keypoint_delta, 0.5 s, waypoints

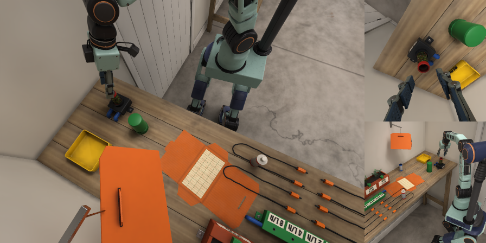R -281 513 323, -34 93 -17, 44 -1 -90, 55. Base. Camera 668, -3 94 34, 100 3 0

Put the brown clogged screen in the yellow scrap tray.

R502545501504499491495500511 B500500500
